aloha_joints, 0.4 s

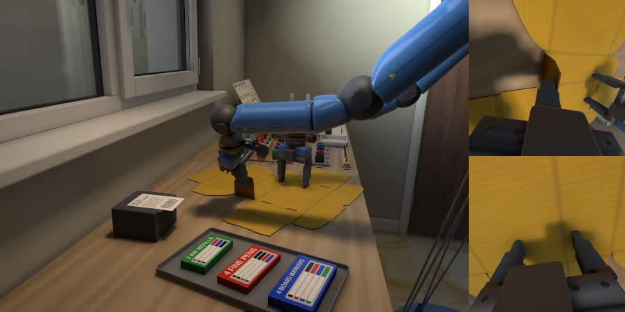R joints -28 35 49 0 -84 -57, 562 43 15, 0 0 -100, 100 -8 0, 78. L joints 14 38 47 29 -89 -22, 638 244 65, 5 -49 -87, -13 -87 48, 0. Torso joints 663. Base. Camera 139 1096 414, 51 -82 -27, -85 -53 1
[0.247, 0.663, 0.815, 0.511, -1.562, -0.389, 0.00, -0.490, 0.607, 0.850, 0.003, -1.457, -0.999, 0.83, 0.663, 0.000, 0.000, 0.000]

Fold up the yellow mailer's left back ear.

[0.045, 0.640, 0.893, 0.195, -1.564, -0.135, 0.00, -0.489, 0.614, 0.809, 0.006, -1.425, -1.003, 0.83, 0.662, 0.000, 0.000, 0.000]
